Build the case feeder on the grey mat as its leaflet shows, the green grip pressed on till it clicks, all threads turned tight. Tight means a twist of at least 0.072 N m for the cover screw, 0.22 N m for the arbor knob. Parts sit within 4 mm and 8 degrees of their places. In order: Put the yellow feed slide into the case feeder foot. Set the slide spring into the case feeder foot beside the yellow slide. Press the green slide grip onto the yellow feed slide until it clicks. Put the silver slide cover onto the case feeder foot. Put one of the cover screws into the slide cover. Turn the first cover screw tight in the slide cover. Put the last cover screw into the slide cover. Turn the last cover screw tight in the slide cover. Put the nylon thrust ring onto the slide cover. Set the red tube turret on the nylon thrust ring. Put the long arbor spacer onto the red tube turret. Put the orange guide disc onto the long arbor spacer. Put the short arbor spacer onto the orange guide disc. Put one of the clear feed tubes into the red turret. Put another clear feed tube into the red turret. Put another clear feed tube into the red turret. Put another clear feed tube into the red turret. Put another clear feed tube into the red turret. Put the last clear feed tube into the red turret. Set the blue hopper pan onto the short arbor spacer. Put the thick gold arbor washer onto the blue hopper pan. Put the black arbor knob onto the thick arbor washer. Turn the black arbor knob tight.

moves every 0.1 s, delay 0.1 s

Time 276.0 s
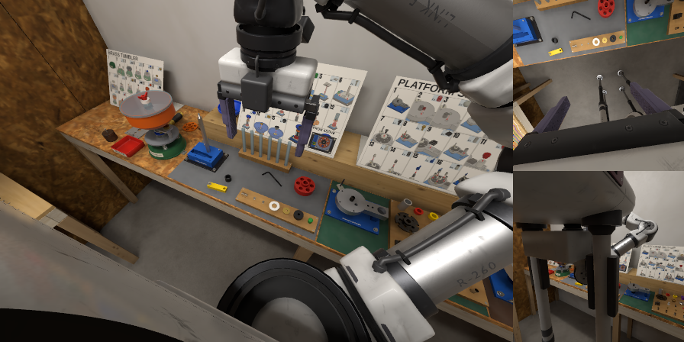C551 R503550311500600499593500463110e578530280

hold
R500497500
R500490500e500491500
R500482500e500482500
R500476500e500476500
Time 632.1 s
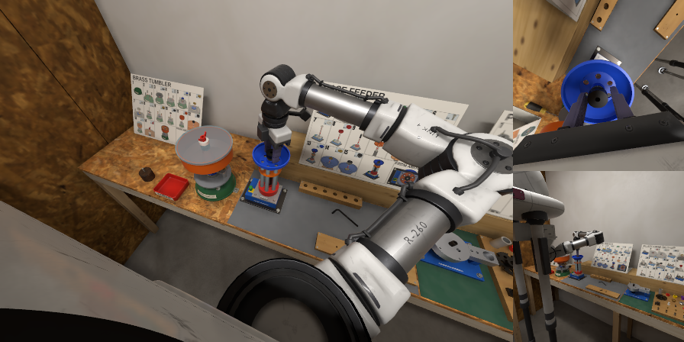C551 R512605357499600500559500420043e579552297

R500500500500440499500
R500500500500440499500e500514505
R500500500500441500500
R500501500500441500500e500511503
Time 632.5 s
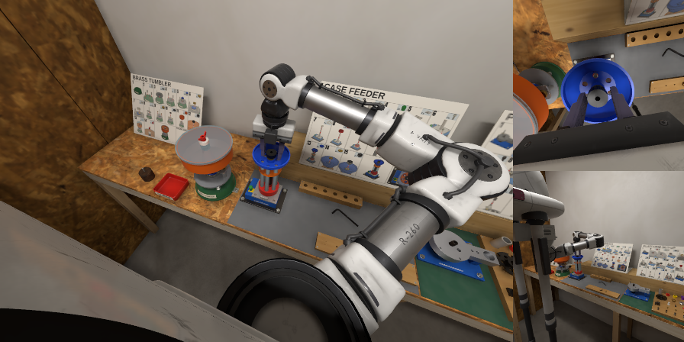C551 R512604357500600500598500482043e579556299

R500501499499441499500
R501500500500440499500e499508503
R501500500500440499500e500495499
R500500500500441500500e500495499
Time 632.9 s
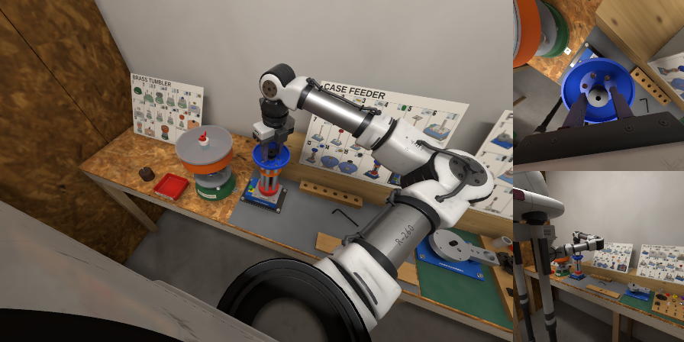C551 R512604357500600500572500570043e579560300

R500499500500441499500
R500500501500440500500e500509502
R500501501500440499500e500495499
R500500500500440499500e500492498
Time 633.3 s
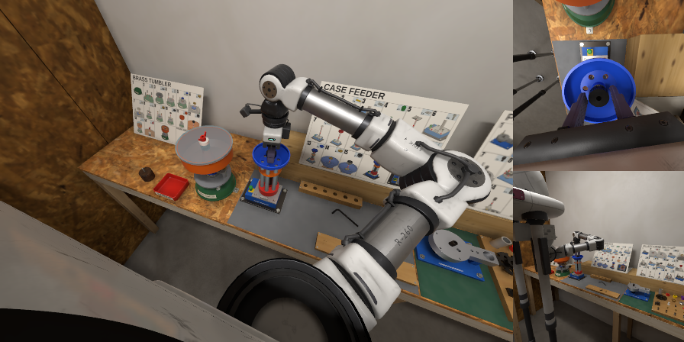C551 R512605357500600500495500600043e579561300

R500499500500441499500
R500500500499441500500e500509502
R500501501499440500500e500495499
R500500500500440500500e500493498
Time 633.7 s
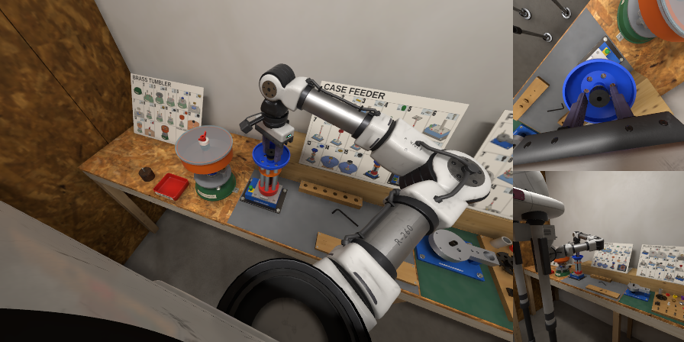C551 R512605357500600500422500562043e579561300

R500499500501441500500
R500500500500441500500e501513502
R500501500500442499494
R499500500500452499500e500508502
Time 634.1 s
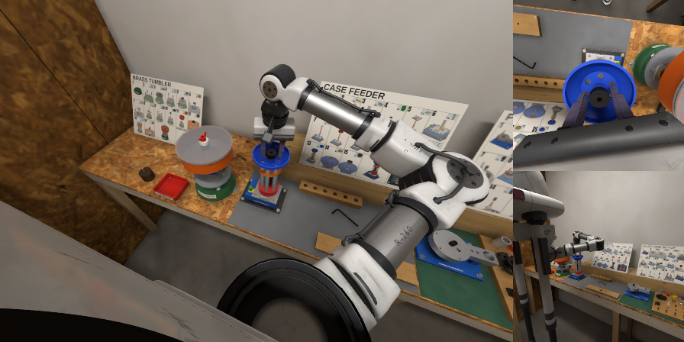C551 R512605357500600501401500483043e579564300

R499500500500465500500
R500500500500481500500
R500500500500493500500
R500500500500499500494
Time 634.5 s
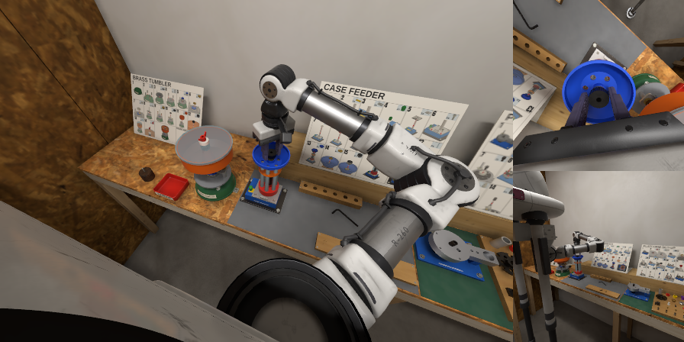C551 R512605357500600501412500452037e579566301

hold
R500500500500500500494
hold
R500500500500500500494
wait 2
R500500500500512500500e501485496
R500500500500526500500e501473493
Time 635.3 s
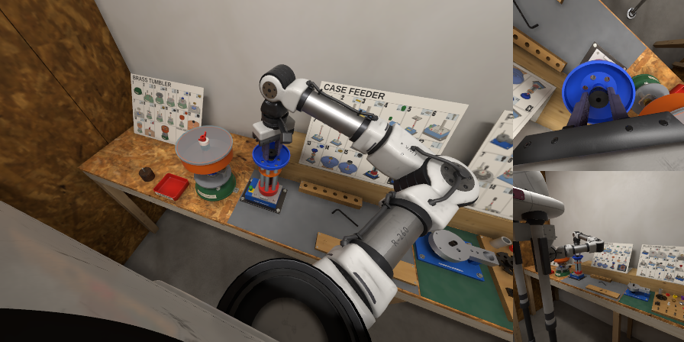C551 R511605357500600501410500457033e579564300

R500500500500541500500
R501500500500552500500e499483496
R501500500500558501500
R501500500500560501500e499485496
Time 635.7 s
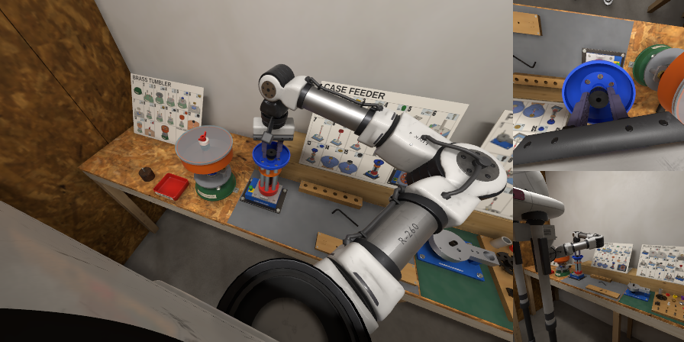C551 R511604357501600500403500523033e579555299

R501500500501560501500e499483495
R501500500501560501500
R502500500500560501500
R502500500500560501500
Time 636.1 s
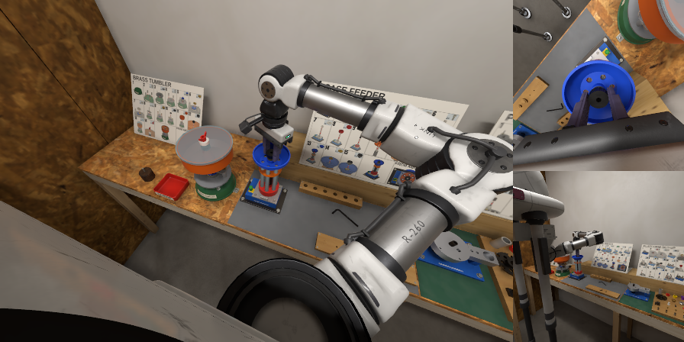C551 R511605357501600500454500589033e578550298

R502500500501560500500
R502500499501560500500e498484494
R502500499501559500500
R502500499500559500500
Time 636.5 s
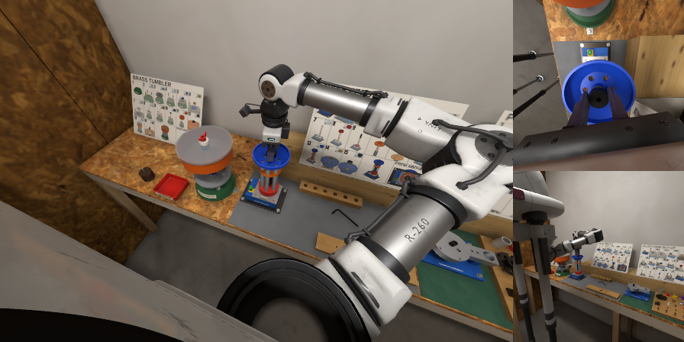C551 R511605357500600500536500593033e577545296

R502500498500560500500e502505500
R502500498500560500500
R501500498500560500500e501501499
R501500498500560500500e501501499
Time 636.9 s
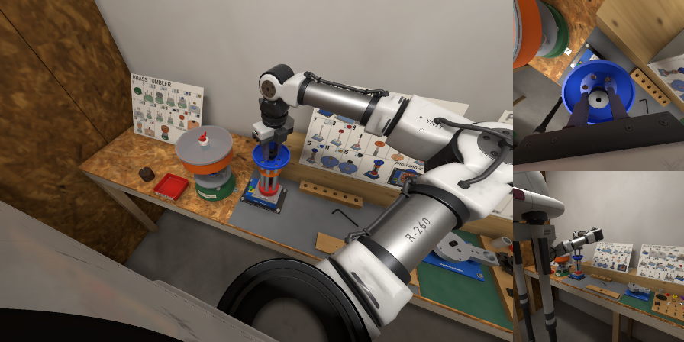C551 R511605357500600499594500534033e577545296

R501500498500560500500
R501500498500559500500e502503499
R500500498500559501500
R500500498500560501500e501499498
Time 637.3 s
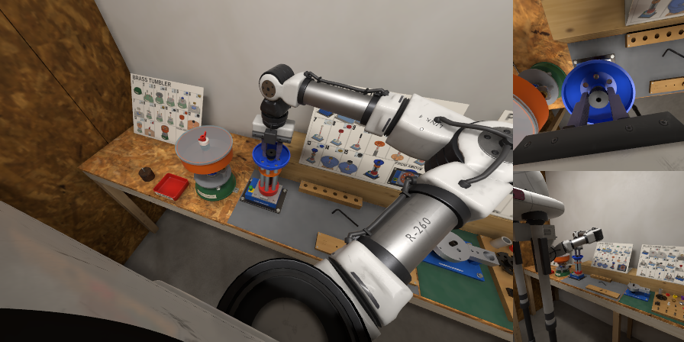C551 R512605357500600499588500452033e577545296

R500500498501560501500e502502498
R500500498501559501500
R499500499501559501500e502503499
R499500499501558501510
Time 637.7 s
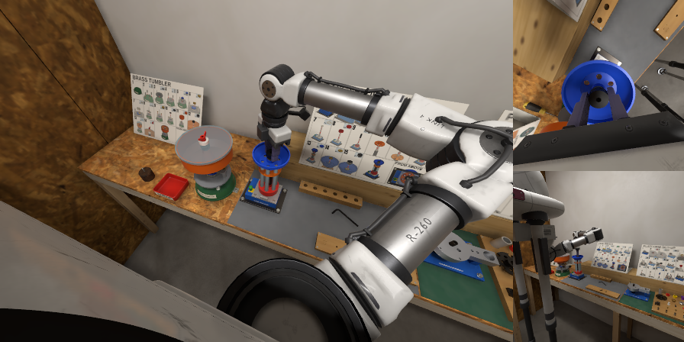C551 R512605357500600500522500402033e577544296

R499500499501548501500
R499500499501535501500
R500500500501519500500
hold
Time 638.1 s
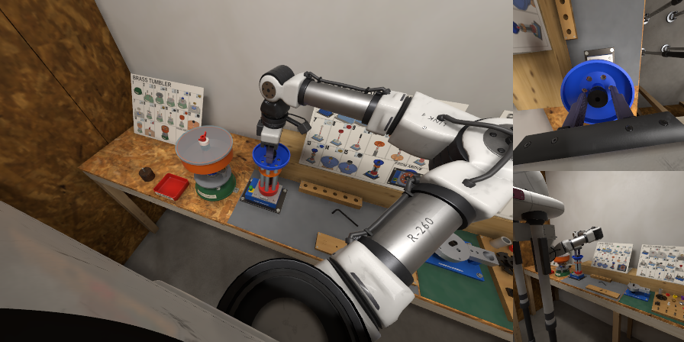C551 R511605357500600500470500405043e577543295

R500500500500501500500
hold
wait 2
R500500500500488500500
R500500500500474500500
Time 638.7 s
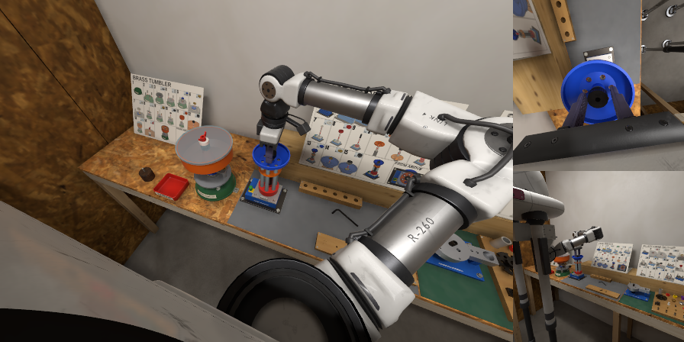C551 R511605357500600500470500405043e577543295

R500500500500459500500
R500500500500448500500e503516504
R500500500500442499500
R501500500500440499500
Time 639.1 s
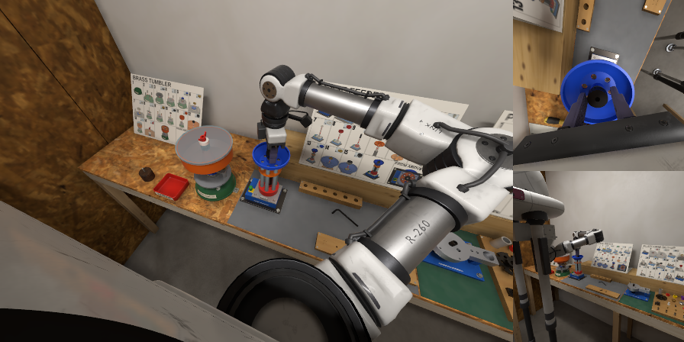C551 R511605357499600500521500402043e578548296

R500500500500440500500e502516504
R500500500500441500500
R500500500500441499500
R500500500500440499500e499512505
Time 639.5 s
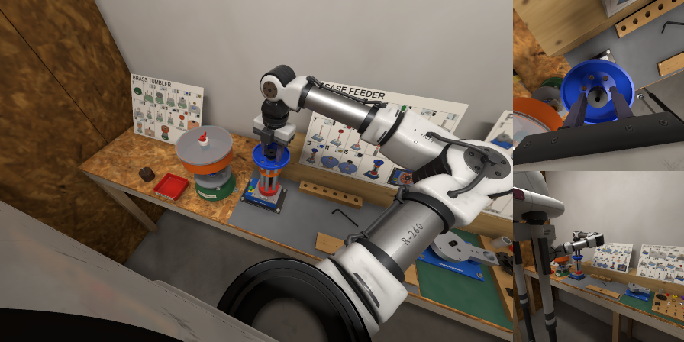C551 R512605357499600500587501451043e579555298

R501501500500440499500
R501500500499441499500
R500500500499441499500e499510504
R500500500500440500500e500496499
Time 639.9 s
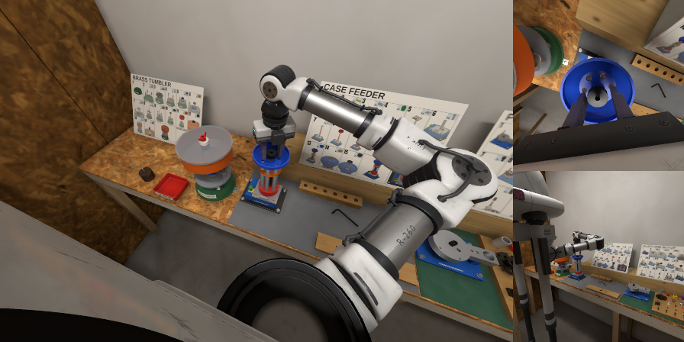C550 R512605357500600499590500543043e579562300

R500500500500440500500e500492498
R500500500500441499500
R500501500500441499500e500508502
R500500500500440500500e500497499
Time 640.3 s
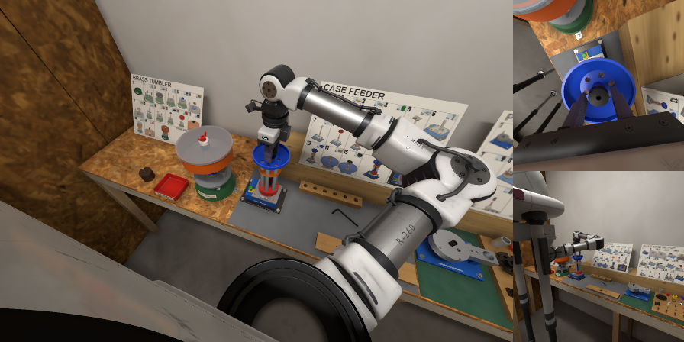C550 R512605357501600500537500593043e579561300

R500499500500440500500e500493498
R500499500500440500500
R500501501500441500500e500509502
R500501501500441499500e500495499
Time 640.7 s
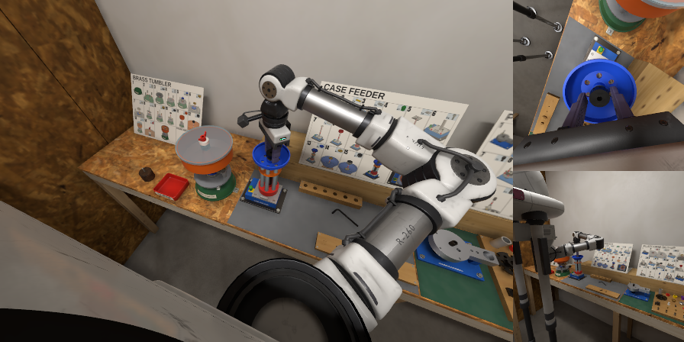C550 R512605357500600500445500583043e579562300

R500500500500440499500e500491498
R500499499500440499500
R500500500500441500500e500510502
R500501501500443500494
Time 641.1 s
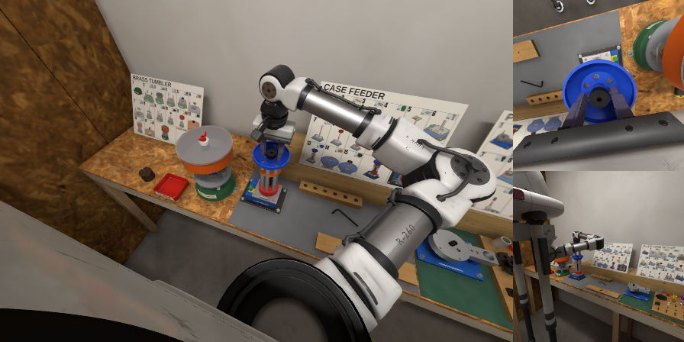C550 R512605357501600500401500514043e579562300

R500500500500452500500e499507502
R499500500500464500500
R500500500500481500500
R500500500500493500500
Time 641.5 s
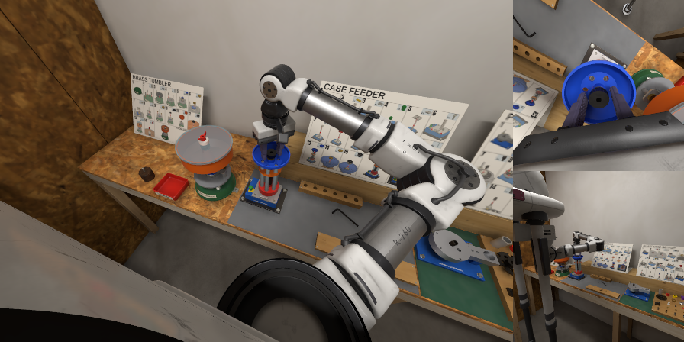C551 R511604357500600501411500454043e579565301

hold
R500500500500500500494
hold
R500500500500500500494
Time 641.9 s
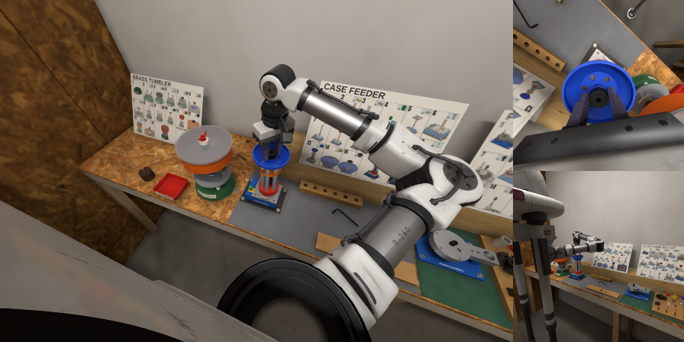C551 R511604357500600501413500451034e579565301

hold
R500500500500500500494
hold
R500500500500502500500
R500500500500512500500
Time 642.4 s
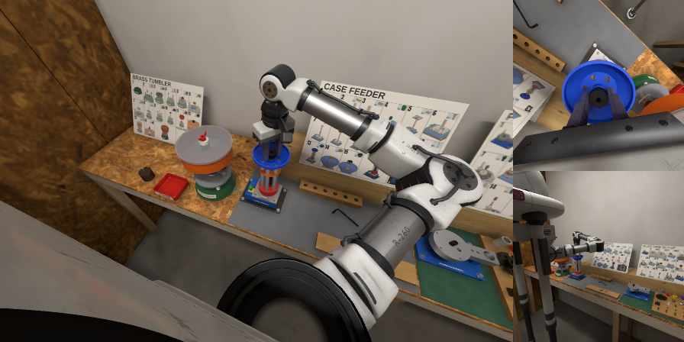C551 R511604357500600501412500452033e579565301

R500500500500525500500
R500500500500541500500e500489498
R501500501500552500500
R501500501500558500500e500486497
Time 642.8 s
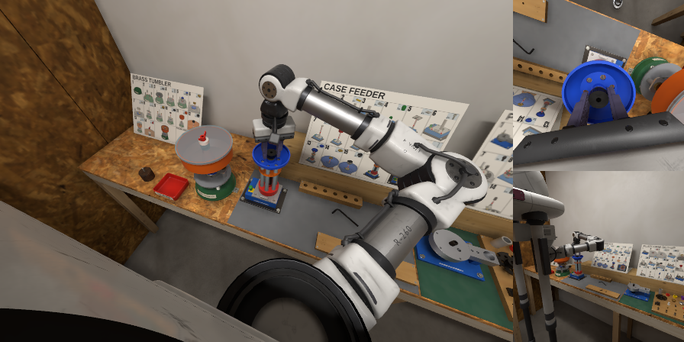C551 R511605357500600500400500492033e579563300

R501500501500560501500
R501500500500560501500e500486496
R502500500501560500500
R502500500501560500500e500485495
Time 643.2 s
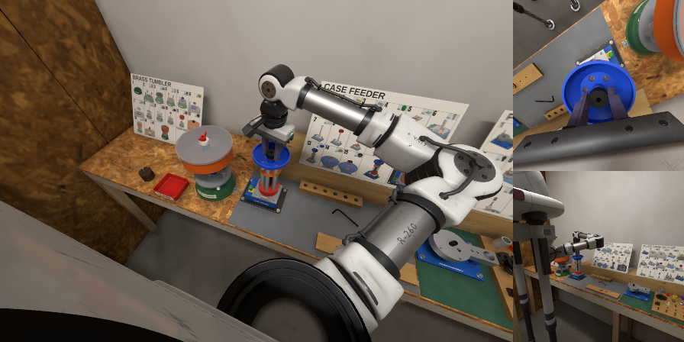C551 R511605357500600500428500569033e579558299

R502500500501560500500
R502500500500560501500e499485495
R502500499501560501500
R502500499501560500500e499483494
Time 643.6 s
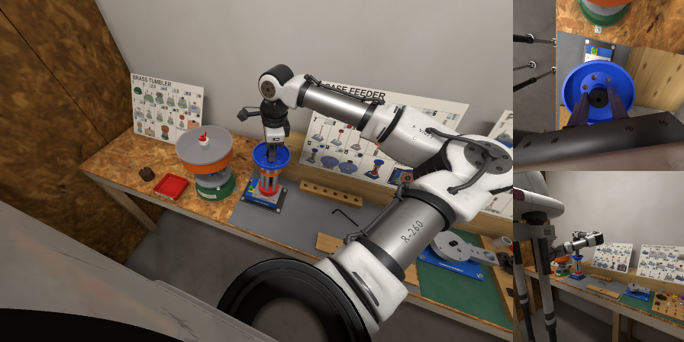C551 R511605357500600500516500599033e578551298

R502500499500560500500
R502500498500560500500e497481494
R502500498500560500500e498489496
R501500498500560500500e500497498
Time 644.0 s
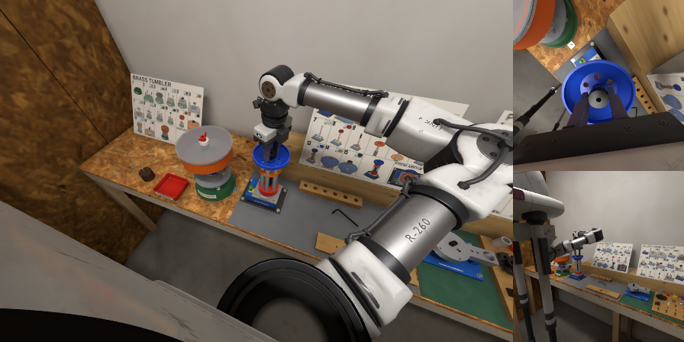C551 R511605357500600500578500562033e578546296

R501500498500560500500
R501500498499560500500e501502500
R501500498499560501500
R500500498500560501500e501500499
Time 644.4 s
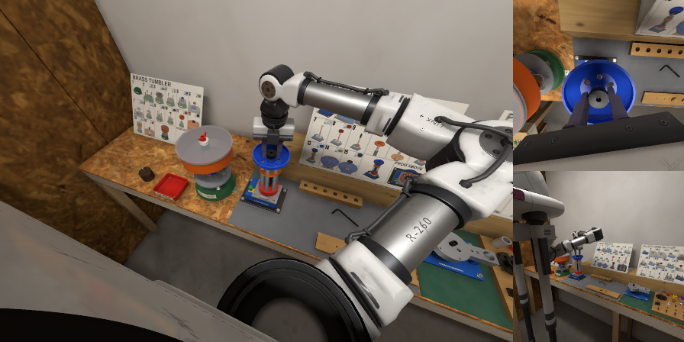C551 R511605357500600500596500472033e577544296

R500500498500560501500e502502499
R500499498500560501500
R500499498500560501500e502505499
R499499498500560501500
